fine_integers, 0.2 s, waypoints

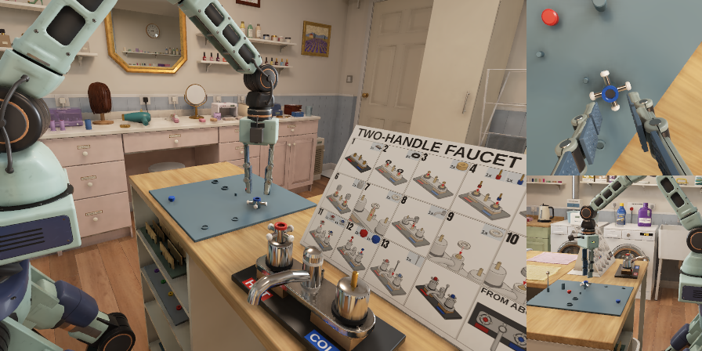R 528 -45 79, 0 -1 -100, 73 -68 1, 35. Base. Camera 90 -685 362, 55 77 -31, 82 -57 3
52822,-4466,7921,28748,12458,-33,3501,0,0,0

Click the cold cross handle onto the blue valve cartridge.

53230,-3753,6974,28705,12767,99,3501,2,-11,0
